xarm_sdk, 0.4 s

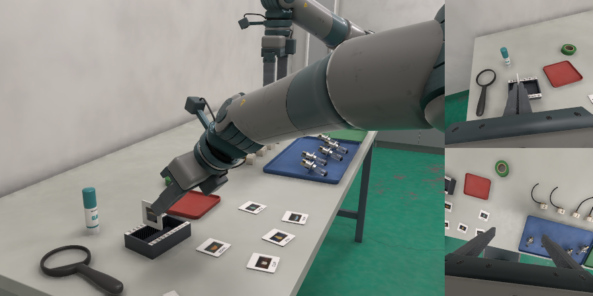R 649 -155 1016, 0 0 -100, 0 -100 0, 128. L 763 258 887, 68 -20 -71, -27 -96 1, 2. Camera 426 851 1207, 33 -90 -29, -94 -34 0
right.set_servo_cartesian([649.5, -154.9, 1016.3, 179.9, 0.1, -0.1])
right.set_gripper_position(850)
left.set_servo_cartesian([763.0, 258.3, 887.4, 179.0, -44.8, -15.2])
left.set_gripper_position(14)

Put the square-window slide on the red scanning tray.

right.set_servo_cartesian([649.6, -155.1, 1016.3, 180.0, 0.0, -0.1])
left.set_servo_cartesian([766.5, 209.5, 906.3, 158.7, -38.8, 4.6])
left.set_gripper_position(2)
